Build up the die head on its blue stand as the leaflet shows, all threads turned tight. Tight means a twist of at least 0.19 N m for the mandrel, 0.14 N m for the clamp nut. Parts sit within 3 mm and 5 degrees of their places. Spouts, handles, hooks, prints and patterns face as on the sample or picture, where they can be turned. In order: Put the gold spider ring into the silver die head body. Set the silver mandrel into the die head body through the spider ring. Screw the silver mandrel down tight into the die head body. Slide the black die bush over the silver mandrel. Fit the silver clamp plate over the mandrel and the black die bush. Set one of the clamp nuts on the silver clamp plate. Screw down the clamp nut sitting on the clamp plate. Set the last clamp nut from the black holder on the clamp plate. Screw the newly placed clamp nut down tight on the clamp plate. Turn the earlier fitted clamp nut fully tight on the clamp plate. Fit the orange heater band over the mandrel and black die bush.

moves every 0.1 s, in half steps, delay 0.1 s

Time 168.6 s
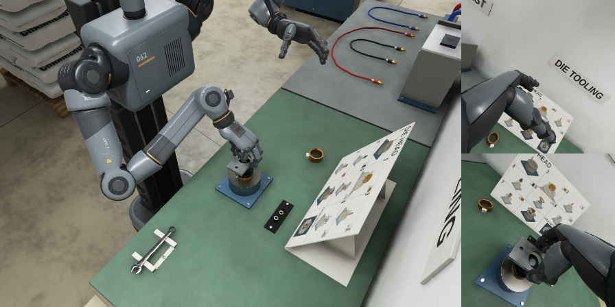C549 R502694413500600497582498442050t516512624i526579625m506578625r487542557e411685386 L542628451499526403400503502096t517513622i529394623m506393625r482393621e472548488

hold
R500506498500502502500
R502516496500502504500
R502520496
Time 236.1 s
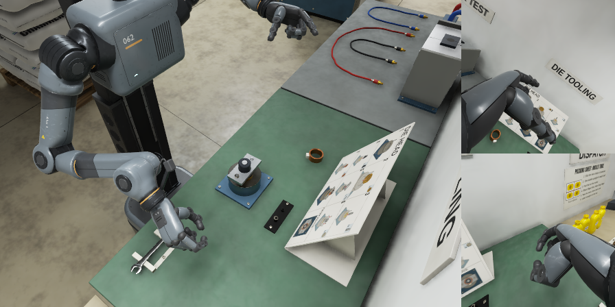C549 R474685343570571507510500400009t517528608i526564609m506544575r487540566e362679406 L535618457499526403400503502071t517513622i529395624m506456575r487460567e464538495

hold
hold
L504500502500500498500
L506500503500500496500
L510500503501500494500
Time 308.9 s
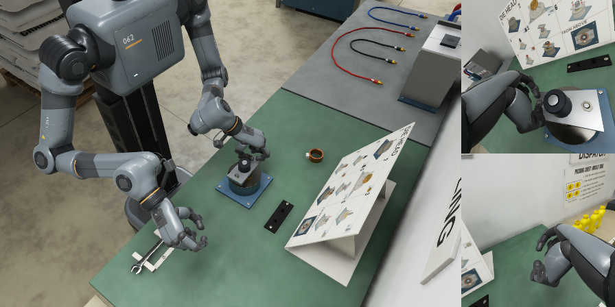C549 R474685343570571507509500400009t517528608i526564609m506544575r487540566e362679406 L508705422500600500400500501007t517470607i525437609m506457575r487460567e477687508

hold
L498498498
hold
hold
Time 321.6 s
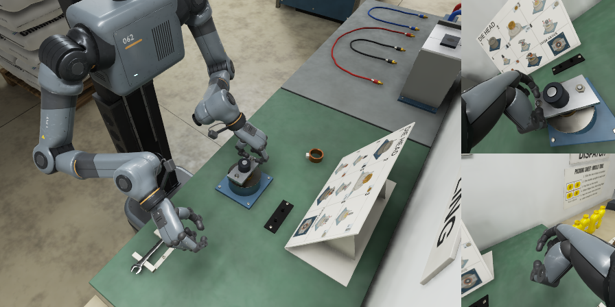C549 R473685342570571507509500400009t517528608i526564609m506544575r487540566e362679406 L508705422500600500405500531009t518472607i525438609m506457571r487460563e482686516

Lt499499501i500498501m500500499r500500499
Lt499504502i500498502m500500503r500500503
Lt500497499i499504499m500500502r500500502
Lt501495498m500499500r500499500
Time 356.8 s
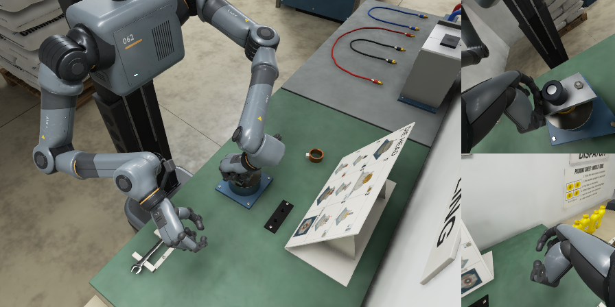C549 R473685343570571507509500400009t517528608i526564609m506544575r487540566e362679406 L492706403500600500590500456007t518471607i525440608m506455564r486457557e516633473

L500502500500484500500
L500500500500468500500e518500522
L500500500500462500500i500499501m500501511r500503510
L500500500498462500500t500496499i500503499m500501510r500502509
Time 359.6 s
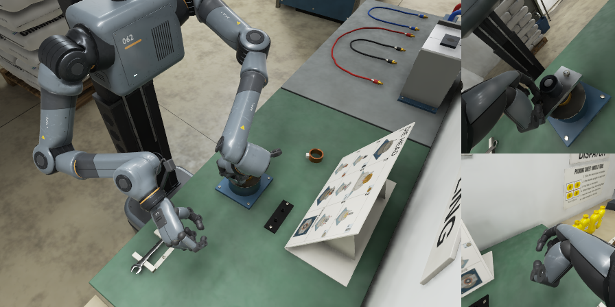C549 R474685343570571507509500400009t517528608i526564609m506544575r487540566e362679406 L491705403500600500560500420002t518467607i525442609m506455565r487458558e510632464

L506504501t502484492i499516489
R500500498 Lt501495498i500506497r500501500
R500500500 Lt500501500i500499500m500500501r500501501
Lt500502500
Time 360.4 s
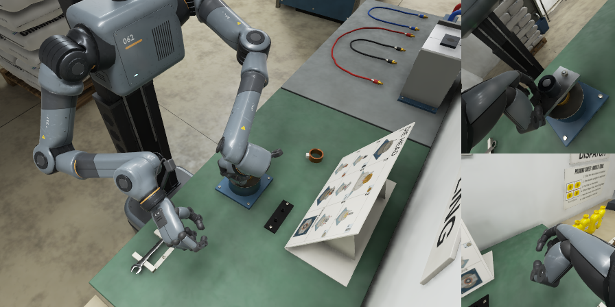C549 R474685343570571507509500400009t517528608i526564609m506544575r487540566e362679406 L492706403500600500559500420006t517470607i525439608m506455566r487458558e509632464

L500502500500494500500
R500500500 L500500500500460500500i500497502
L500500500498424500500i500497502
L500500500498406500500e553506564
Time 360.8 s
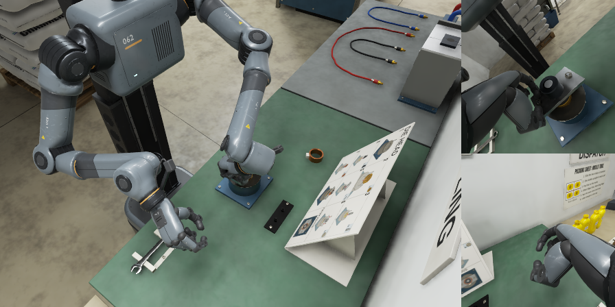C549 R473685342570571507509500400009t517528608i526564609m506544575r487540566e362679406 L492705403501600500579500439008t517470607i525437609m506455566r487458558e513633469

L502500498498410502500
L500500498498444502500
L498502498498478502500
hold
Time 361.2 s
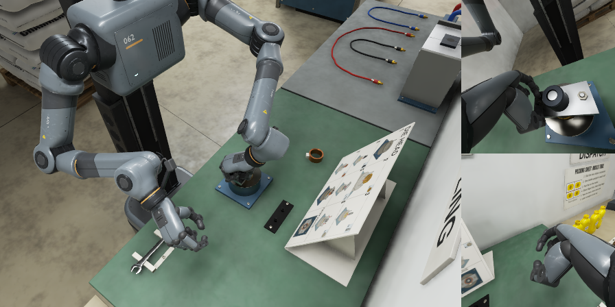C549 R474685343570571507509500400009t517528608i526564609m506544575r487540566e362679406 L492705403500600500598500478008t517470607i525436610m506455566r487458558e520633478

Lt500497500i500503500m500501509r500502508
L500502500500500500500t500495500i500505499
Li500506499
Lt500502501i500505500
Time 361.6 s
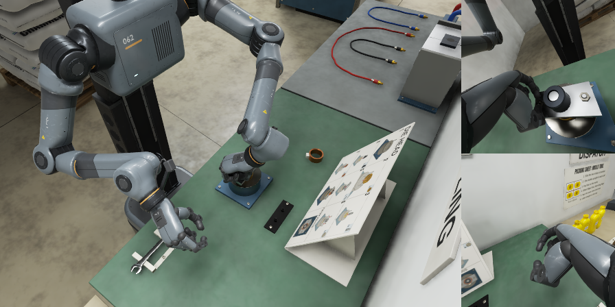C549 R474685343570571507509500400009t517528608i526564609m506544575r487540566e362679406 L492705403500600500598500479003t517467607i525440609m506457574r487460566e520634478

Lt500503500i499505500
L500500500t501498498i500503498
Lt502487494i499510493m500500497r500499498
Lt503481490i499516488r500500497
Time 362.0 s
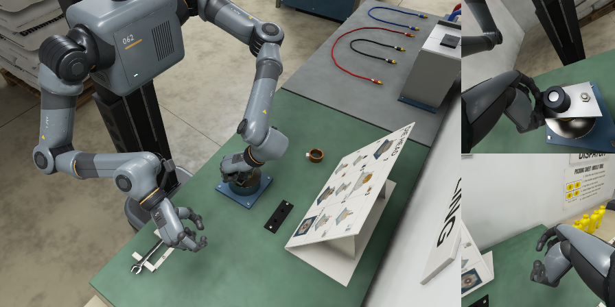C549 R473685343570571507509500400009t517528608i526564609m506544575r487540566e362679406 L492705403500600500598500479002t517468607i525443609m506456574r487460566e520634478

Lt503482492m500500497r500500497
L502502500t504481490i499518487m500500497r500500497
L502504500t504480489i499519486m500500497r500500497
L502506500m500500497r500500497
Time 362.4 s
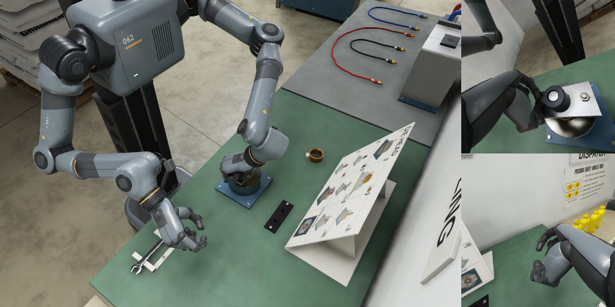C549 R473685343570571507509500400009t517528608i526564609m506544575r487540566e362679406 L492705403500600500598500478001t517467607i525443609m506456570r487460562e520634478

L502506500500504500500m500500497r500500497
L502506500500522500500
L502506502502540500500m500500497r500499498e478494465
L502506502502550500500
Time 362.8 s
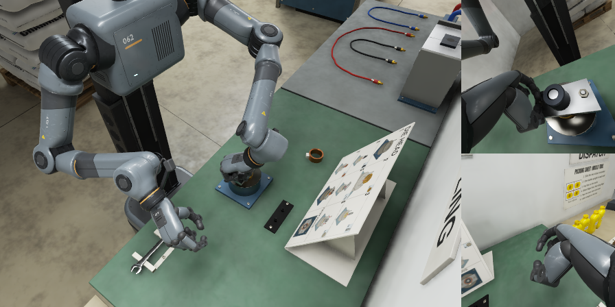C549 R473685343570571507509500400009t517528608i526564609m506544575r487540566e362679406 L492705403500600499595500468000t517467607i525443609m506456567r487460559e519634477

L502504502502552498500
L502504504500554498500m500499498r500499499
L504504504500550500500
L506504505502532500500
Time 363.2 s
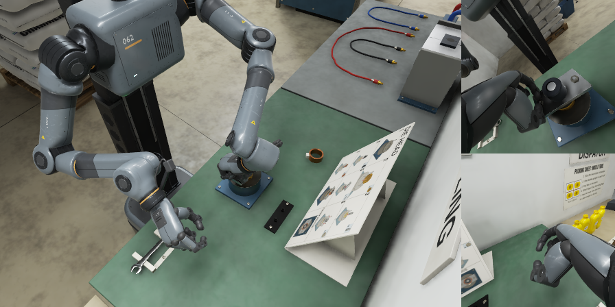C549 R473685343570571507509500400009t517528608i526564609m506544575r487540566e362679406 L491705403500600499574500433002t519467607i525442609m506455564r487458557e512633468

R504500500
hold
hold
Lt502485492i499516489r500499499
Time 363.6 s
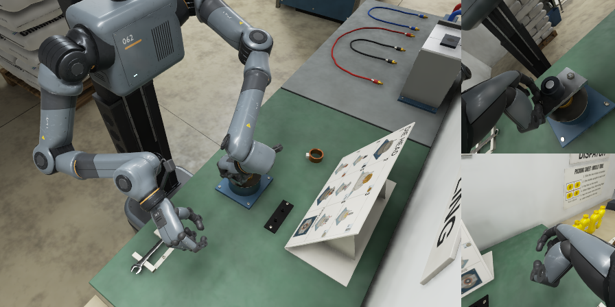C549 R473685343570571507509500400009t517528608i526564609m506544575r487540566e362679406 L491705403500600500571500429002t518467607i525442609m506455563r487458557e511633467

Lt501495498i500506497r500499500
Lt500501500i500499500r500501500
Lt500502500r500501501
Lt500503500i500498500
R500500500 L500504500t500503500i500497500
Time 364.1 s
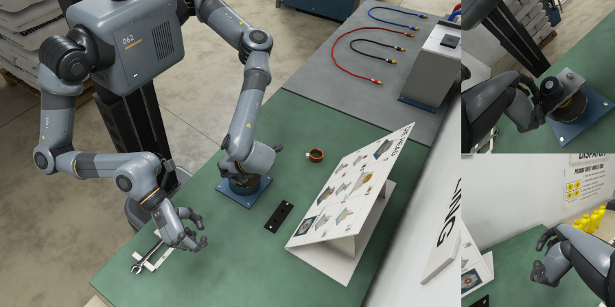C549 R474685343570571507509500400009t517528608i526564609m506544575r487540566e362679406 L492706403500600500570500429003t518468607i525441609m506455563r487458557e511633467

Lt500504500i500493500m500500502r500500501
Li501493501m500500506r500501505
Lt500501501i501494502m500502507r500501505
Lt499500501i500495502m500501507r500501506
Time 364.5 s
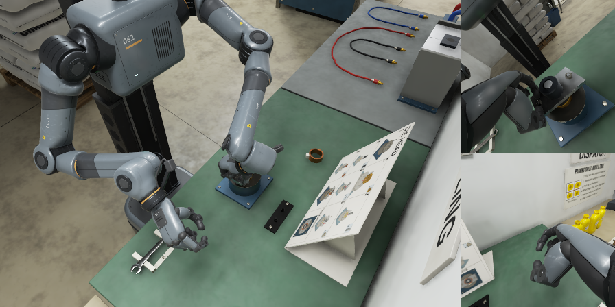C549 R474685343570571507509500400009t517528608i526564609m506544575r487540566e362679406 L492706403500600500570500429009t518472607i525437608m506455566r487459559e511633467

Lm500500505r500501504
Lm500499504r500500503
Lr500500502
hold
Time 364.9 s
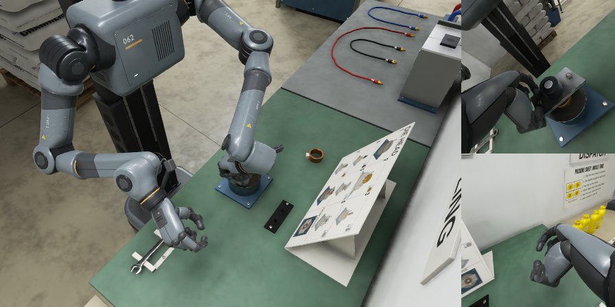C549 R474685343570571507509500400009t517528608i526564609m506544575r487540566e362679406 L492706403500600500570500429010t517472607i526434608m506456574r487460565e511633466

Li500499501
L500502500500496500500t500496499i500503499m500500499r500500499
L498502500498474500500t501493498i500507498m500500497r500500497
L496502498498448500500t501491497i499508497e529500531
L498502498498438502500t500504501i500498502m500500502r500500502
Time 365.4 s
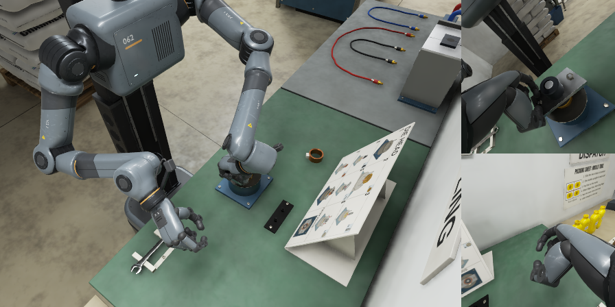C549 R473685342570571507509500400009t517528608i526564609m506544575r487540566e362679406 L492706403501600500579499439004t518467606i525439607m506456573r487460564e514633470

L498502500500440502500t499506502r500500503
L498500502500462502500t499507502i500494503
L498502500t499505501i500495502
Lt500504501
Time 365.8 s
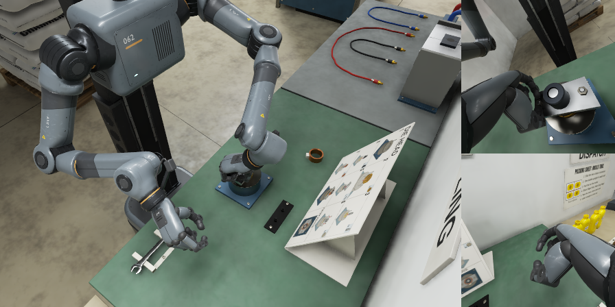C549 R474685343570571507509500400009t517528608i526564609m506544575r487540566e362679406 L492705403500600500595500469009t517471607i525437608m506456575r487460567e518633475

L500504498500500500500i500497501
hold
R500500500 Lt500501501
L500500500500500500500t500500501
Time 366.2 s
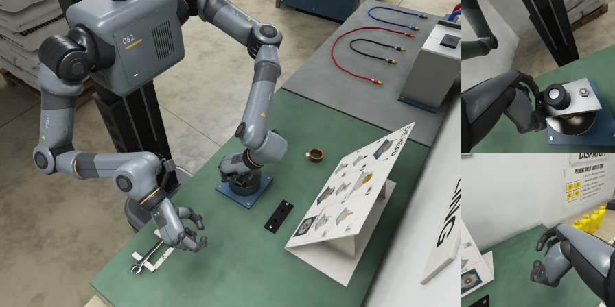C549 R474685343570571507509500400009t517528608i526564609m506544575r487540566e362679406 L491705403500600500595500470012t517474608i526435609m506456575r487460567e519634476

hold
Lt500499500i500499501
hold
Li500500501
Lt500499500
Lt500499499i500501500
hold
L502504500
L502504500500502500500t500497500i500505500
Lt500496500
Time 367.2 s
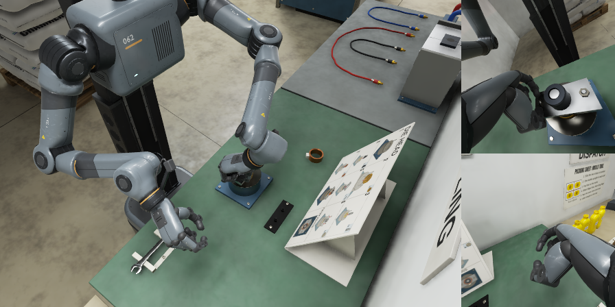C549 R473685343570571507509500400009t517528608i526564609m506544575r487540566e362679406 L491705403500600500595500470010t517472607i526435609m506456575r487460567e519634476

L502504500i500505500
Li500505500
Lt500498500i500505500
Lt500503500i500504500
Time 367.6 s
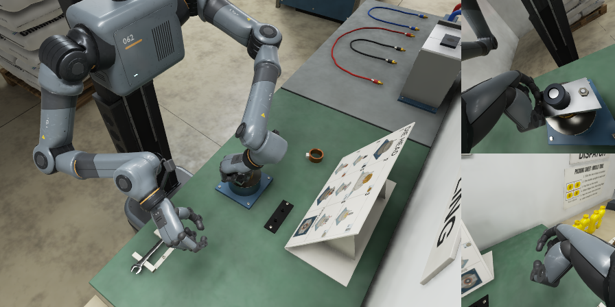C549 R474685343570571507509500400009t517528608i526564609m506544575r487540566e362679406 L492705403500600501595500469003t517469607i525442608m506456575r487460567e518634476

Lt500500499i500501499
Lt501490496i499508495m500500497r500500498
L502502500t503481492i499515490r500500497
R502500500 Lt504479489i499519487m500500497r500500497
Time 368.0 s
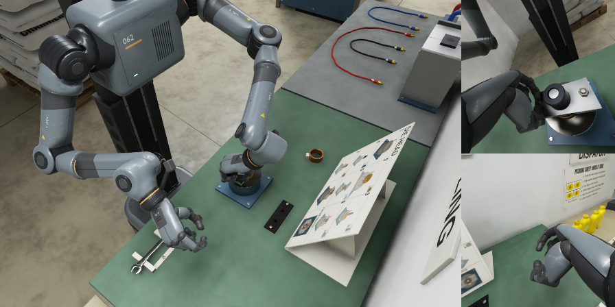C549 R473685343570571507509500400009t517528608i526564609m506544575r487540566e362679406 L491706403500600501595500469002t517468607i525443608m506456574r487460566e518634476

Lt504480489m500500497r500500497
L502504500t504478488i498521485m500500497r500500497
Lm500500497r500500497
L502506500m500500497r500500497
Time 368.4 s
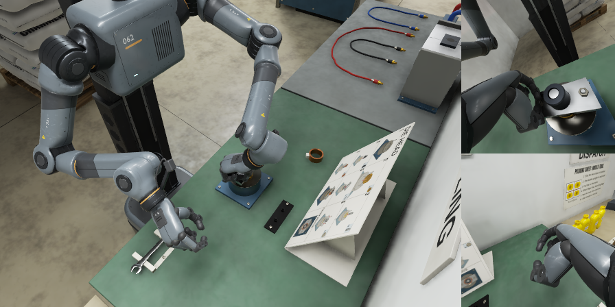C549 R474685343570571507509500400009t517528608i526564609m506544575r487540566e362679406 L492705403500600500595500469001t517467607i525443609m506456570r487460562e518634476

L502508500500508500500
L502508502500528500500m500500497r500499497
L502506502500544500500
L502506502500552498500m500500497
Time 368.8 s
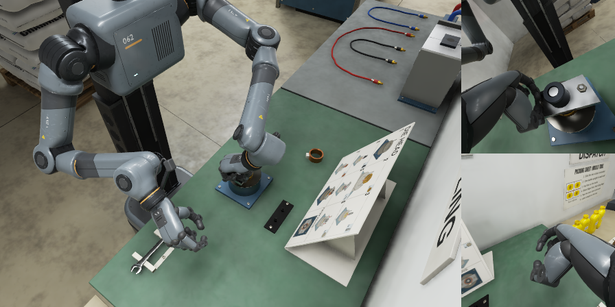C549 R473685343570571507509500400009t517528608i526564609m506544575r487540566e362679406 L491705403500600500588500453001t517467607i525444609m506456566r487459558e516634472

L502506504502552498500r500499499
L504504504502552500500
L506504505502546500500e477492473
L506506503500526500500
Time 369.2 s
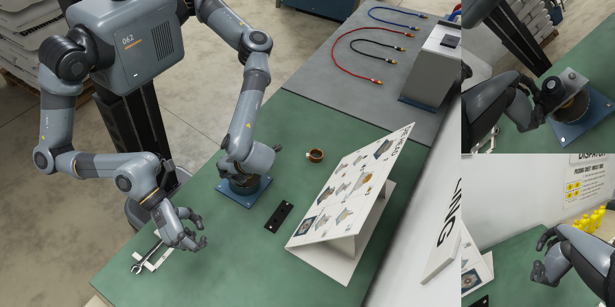C549 R473685343570571507509500400009t517528608i526564609m506544575r487540566e362679406 L491706403500600500569500428001t518467608i525443609m506456564r487458557e511633467

L506506503500510500500
hold
hold
Lt502486493i499514491
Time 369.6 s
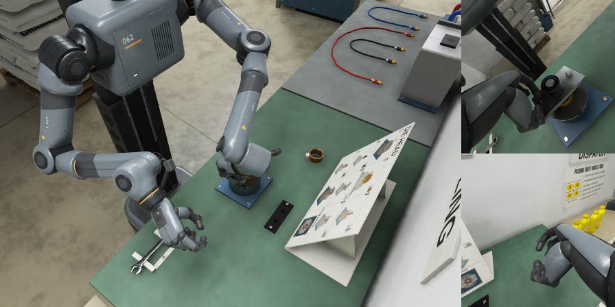C549 R473685343570571507509500400009t517528608i526564609m506544575r487540566e362679406 L491706403500600500564500423001t518467608i525443609m506456564r487458557e510632465

Lt500498499i500503499
Lt500501500i500499500
Lt500502500i500498500
Lt500503500i500497500
Lt500503500i500497500
Lt501506501i501492501m500501503r500501503
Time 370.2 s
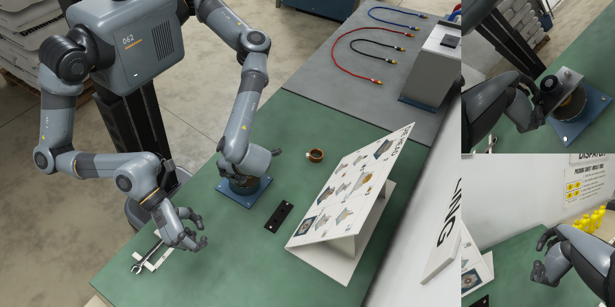C549 R474685343570571507509500400009t517528608i526564609m506544575r487540566e362679406 L491706403500600500563500423004t517469607i525441608m506456564r487458557e510632465

Lt500506501i501492501m500500506r500501505
Lt500505501i501492501m500501507r500502506
Lm500500506r500501506
Lt499501500i500498501m500500505r500500505
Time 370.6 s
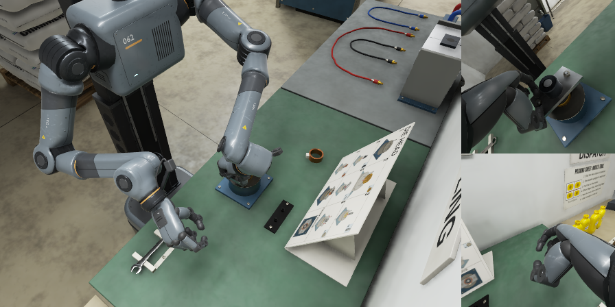C549 R474685343570571507509500400009t517528608i526564609m506544575r487540566e362679406 L492706403500600500563500423012t518474607i526435608m506456570r487459562e510632465

Lt500493498i499507498m500499502r500500501
Lt501485495i499514494m500500498r500500498
Lt503479491i499519490r500500497
Lt502485494i499512494m500500497r500500497
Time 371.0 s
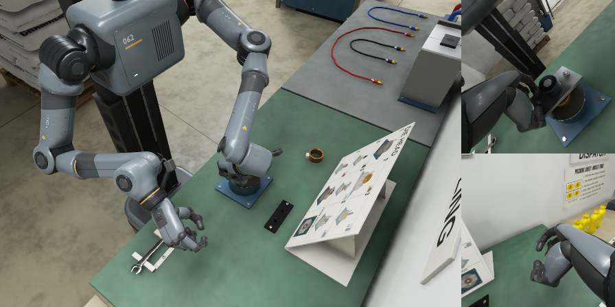C549 R474685343570571507509500400009t517528608i526564609m506544575r487540566e362679406 L492706403500600500563500423003t518468605i525441606m506456572r487460564e510633465

L500500500500490500500t501489497i499509497m500500497r500500497
L500500502498462500500t501495498i500506498m500500497r500500497
L500500502498438500500t501500500i500502500m500500497r500500497
L500500500498428502500t501504501i500497502m500500497r500499497e541504549
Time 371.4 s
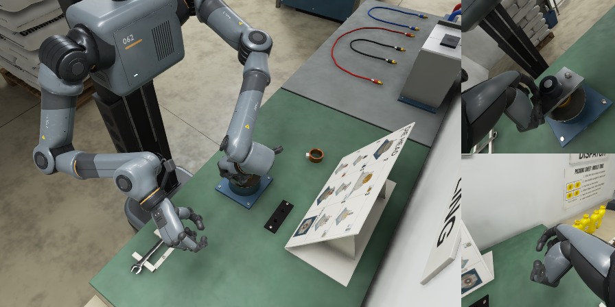C549 R474685343570571507509500400009t517528608i526564609m506544575r487540566e362679406 L492706403501600500572499431001t517466606i525441607m506456569r487460561e512633467

L502500500500438502500t500505501i500495502m500500497
L500498502500464502500m500500501r500499501
L498500502t500502501i501496501m500500504r500500504
Lt500501501i500497501m500499507r500500507
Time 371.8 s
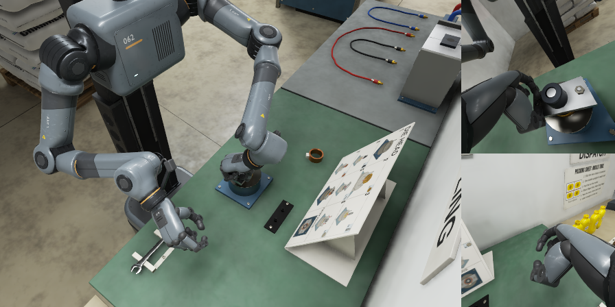C549 R474685343570571507509500400009t517528608i526564609m506544575r487540566e362679406 L492706404500600500594500466007t517471607i525438608m506456566r487459558e518634476

Lt500496501i500504501m500500507r500501507
Li500504501
Lt500496500i500505500
Lt500502500i500505500
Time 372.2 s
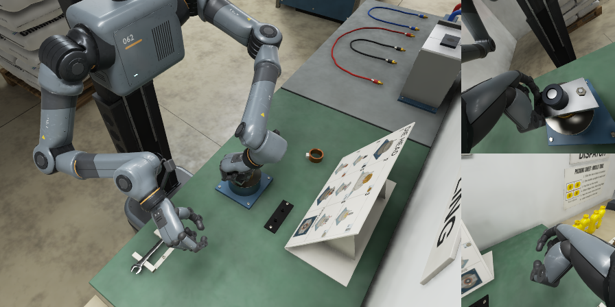C549 R474685343570571507509500400009t517528608i526564609m506544575r487540566e362679406 L492705403500600500594500466004t517469608i525440609m506456574r487460567e519634476

L500502500i499505500
Li499505500
Lt501493498i500505497m500500499r500500499
Lt502484493i499512491m500500497r500500497
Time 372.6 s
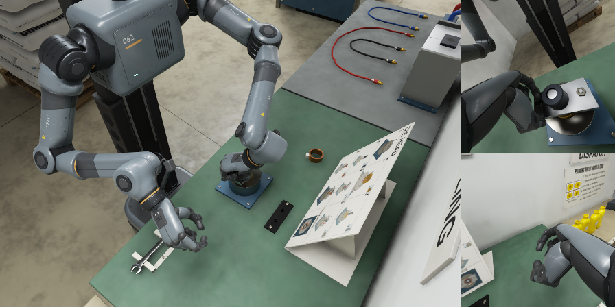C549 R473685343570571507509500400009t517528608i526564609m506544575r487540566e362679406 L492705404500600500594500466004t517471608i525445609m506456575r487460567e519634476

Lt504477488i499518485
Lm500500497r500500497
Lt504477488i499521485m500500497r500500497
L502504498m500500497r500500497
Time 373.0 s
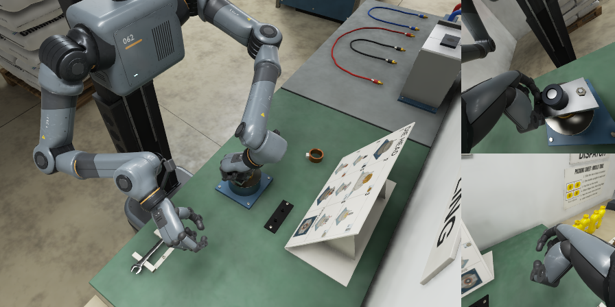C549 R474685343570571507509500400009t517528608i526564609m506544575r487540566e362679406 L492705404500600500594500466001t517468607i525444609m506456571r487460564e519634476

Lm500500497r500500497
L502508500
L502508500500508500500i498521483m500500497r500499497
L502508500500526498500
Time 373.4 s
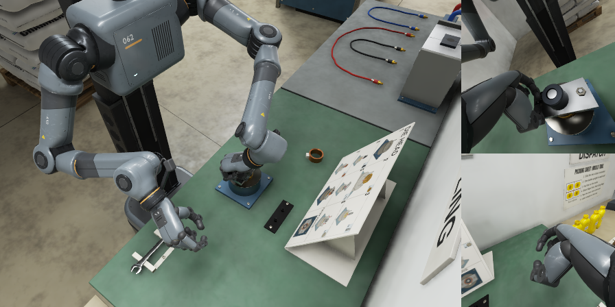C549 R474685343570571507509500400009t517528608i526564609m506544575r487540566e362679406 L492705404500600500594500465001t517468608i525444609m506456568r487460560e518634475

L502506500500542498500m500500497r500499498
L502506500502548500500
L502506500502550500500
L504506502500550500500i499521484m500499499r500499499e475490467
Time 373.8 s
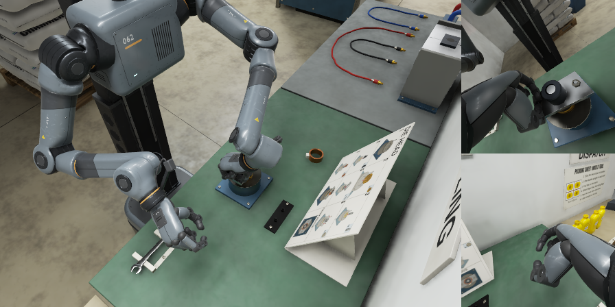C549 R473685343570571507509500400009t517528608i526564609m506544575r487540566e362679406 L492705404500600500580500440001t518467608i525444609m506456564r487458557e513634469

L504504502500542500500
L504506500502524500500
L504506500
L504506500500504500500
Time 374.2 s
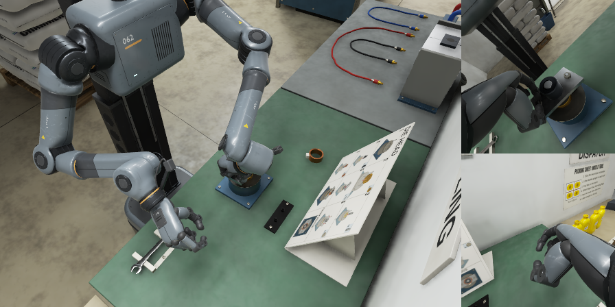C549 R473685343570571507509500400009t517528608i526564609m506544575r487540566e362679406 L492705404500600500564500423002t519468608i525443610m506455564r486457557e510632465

hold
hold
Lt501479488i498520485
Lt500490495i499510494
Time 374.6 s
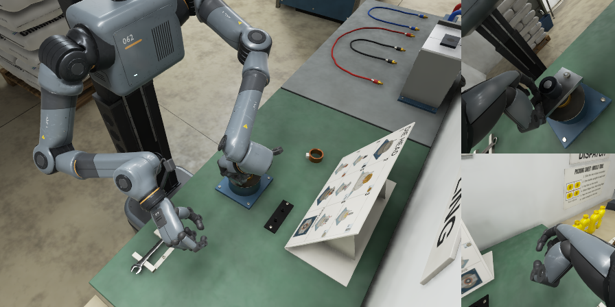C549 R473685343570571507509500400009t517528608i526564609m506544575r487540566e362679406 L492705404500600500564500423002t519468608i525443610m506455564r486457557e510632466

Lt500501500i500500501
Li500499500
Lt500502500i500498500
Lt500503500i500497500
Lt500505500i500495500
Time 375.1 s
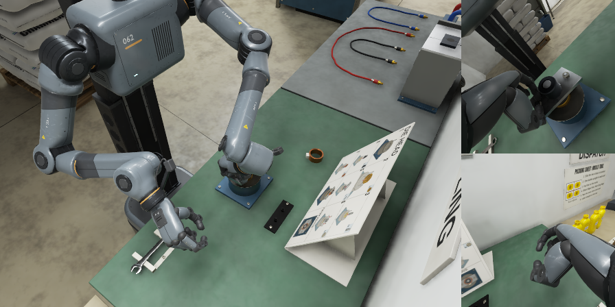C549 R474685343570571507509500400009t517528608i526564609m506544575r487540566e362679406 L492706404500600500563500423004t519469608i525442609m506455564r486457557e510632465

Lt500507501i501491501m500501505r500501504
Lt499506501i501491501m500502507r500502506
Li501492501m500501507r500502507
Lt498503500i500496501m500499507r500501507
